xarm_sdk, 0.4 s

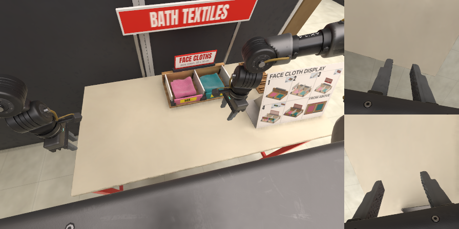R 417 -331 171, -1 0 -100, 100 3 -1, 60. L 400 328 172, 0 0 -100, -99 -11 0, 30. Base. Head -12 58. Camera 118 -14 722, 52 -11 -85, -21 -98 0
right.set_servo_cartesian([416.9, -330.8, 171.1, -179.3, -0.1, 91.9])
right.set_gripper_position(467)
left.set_servo_cartesian([400.4, 327.9, 172.0, 179.9, 0.3, -83.8])
left.set_gripper_position(228)
base.move(0.0, 0.0, 0.0)
head.move(-11.9, 58.1)

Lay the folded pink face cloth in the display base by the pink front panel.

finish()
